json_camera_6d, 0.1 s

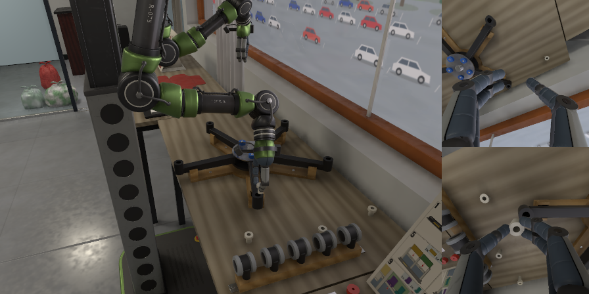R 120 111 984, -2 86 50, -7 -50 86, 15, tips 0 -17 145, 12 15 147, -12 16 146. L 99 -391 1421, 3 86 50, 30 -49 82, 36, tips 0 27 145, 12 -25 146, -12 -26 146. Base. Camera 740, -3 -86 -50
{"right": {"position": [0.120, 0.111, 0.984], "rotation": [-0.998, 0.020, -0.067, -0.068, -0.504, 0.861], "gripper": 0.015, "thumb": [0.000, -0.017, 0.145], "index": [0.012, 0.015, 0.147], "middle": [-0.012, 0.016, 0.146]}, "left": {"position": [0.099, -0.391, 1.421], "rotation": [-0.955, -0.121, 0.272, 0.296, -0.487, 0.822], "gripper": 0.036, "thumb": [0.000, 0.027, 0.145], "index": [0.012, -0.025, 0.146], "middle": [-0.012, -0.026, 0.146]}, "base": [0.000, 0.000, 0.000]}

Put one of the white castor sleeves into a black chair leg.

{"right": {"position": [0.114, 0.107, 1.006], "rotation": [-0.962, 0.137, -0.238, -0.274, -0.506, 0.818], "gripper": 0.001, "thumb": [0.000, -0.008, 0.142], "index": [0.012, 0.007, 0.144], "middle": [-0.012, 0.010, 0.144]}, "left": {"position": [0.099, -0.391, 1.421], "rotation": [-0.955, -0.121, 0.272, 0.296, -0.486, 0.822], "gripper": 0.036, "thumb": [0.000, 0.027, 0.145], "index": [0.012, -0.026, 0.146], "middle": [-0.012, -0.026, 0.146]}, "base": [0.000, 0.000, 0.000]}
